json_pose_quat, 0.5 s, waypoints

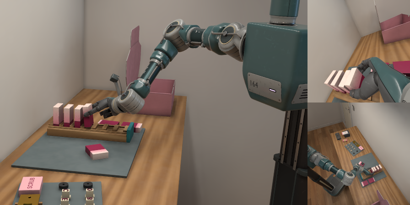R 392 -622 104, 75 -46 -47, -54 -84 -5, 52, tips 15 6 125, 23 73 125, 6 73 125, -10 43 56, -22 42 51. Base. Camera 877 854 592, -44 -85 -28, -89 45 5
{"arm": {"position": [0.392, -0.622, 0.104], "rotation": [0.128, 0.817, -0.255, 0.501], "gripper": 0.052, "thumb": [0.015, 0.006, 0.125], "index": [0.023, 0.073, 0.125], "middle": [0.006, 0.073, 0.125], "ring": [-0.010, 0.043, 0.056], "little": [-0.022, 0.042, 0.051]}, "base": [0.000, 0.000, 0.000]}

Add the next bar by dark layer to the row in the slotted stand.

{"arm": {"position": [0.386, -0.617, 0.095], "rotation": [0.159, 0.793, -0.235, 0.539], "gripper": 0.037, "thumb": [0.017, 0.029, 0.123], "index": [0.022, 0.062, 0.123], "middle": [0.006, 0.061, 0.122], "ring": [-0.011, 0.043, 0.056]}}
